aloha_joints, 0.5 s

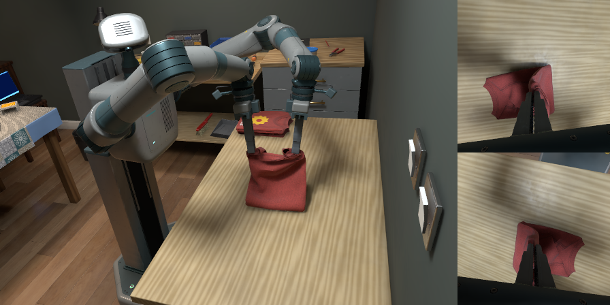R joints 126 13 -111 114 -68 77 80, 495 -29 980, 13 -16 -98, -18 97 -18, 4. L joints 115 15 -110 82 -55 74 68, 637 1 981, -7 -19 -98, 18 -97 17, 4. Torso joints 589. Base. Camera 883 -963 1572, -39 77 -51, 91 39 -10
[2.007, 0.269, -1.926, 1.423, -0.956, 1.297, 1.182, 0.03, 2.207, 0.225, -1.929, 1.987, -1.190, 1.339, 1.396, 0.03, 0.589, 0.000, 0.000, 0.000]

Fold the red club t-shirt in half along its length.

[2.009, 0.273, -1.926, 1.428, -0.957, 1.296, 1.183, 0.00, 2.207, 0.222, -1.927, 1.986, -1.189, 1.339, 1.398, 0.00, 0.589, 0.000, 0.000, 0.000]
